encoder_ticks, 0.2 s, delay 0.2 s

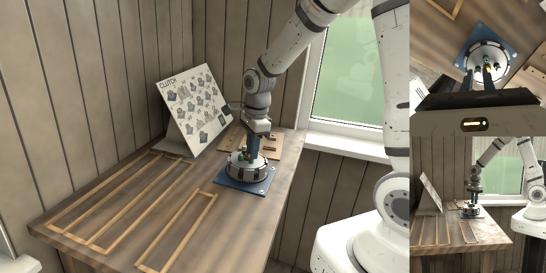R joints 77 17 124 0 40 -71, 154 -406 104, 0 0 -100, -10 -100 0, 21. Torso joints 504. Base. Camera 540 220 507, -31 -84 -44, -94 34 1
2922,2236,3454,2045,2499,1240,21,504,0,0,2048

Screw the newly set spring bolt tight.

2923,2237,3454,2046,2499,1235,14,504,0,0,2048
